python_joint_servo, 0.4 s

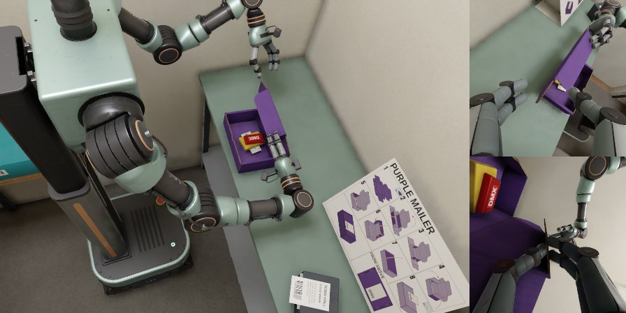R joints 21 11 56 103 -93 -131, 527 -101 177, 7 100 6, -47 -2 88, 0, tips 0 -8 144, 12 6 146, -12 6 146. L joints 32 6 87 46 -107 47, 583 128 239, 11 -62 -78, -87 -44 23, 60, tips 0 39 146, 12 -38 146, -12 -38 146. Torso joints 817. Base. Camera 101 -622 1136, 25 44 -86, 94 -34 10
right.servo_j([0.361, 0.186, 0.982, 1.796, -1.619, -2.279])
right.gripper.move(0.000)
right.move_thumb(0.000, -0.008, 0.144)
right.move_index(0.012, 0.006, 0.146)
right.move_middle(-0.012, 0.006, 0.146)
left.servo_j([0.565, 0.096, 1.520, 0.798, -1.867, 0.826])
left.gripper.move(0.060)
left.move_thumb(0.000, 0.039, 0.146)
left.move_index(0.012, -0.038, 0.146)
left.move_middle(-0.012, -0.038, 0.146)
torso.move(0.817)
base.move(0.000, 0.000, 0.000)

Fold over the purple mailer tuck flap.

right.servo_j([0.398, 0.181, 0.908, 1.766, -1.635, -2.541])
right.move_thumb(0.000, 0.014, 0.131)
right.move_index(0.012, -0.016, 0.135)
right.move_middle(-0.012, -0.013, 0.136)
left.servo_j([0.566, 0.096, 1.518, 0.798, -1.866, 0.825])
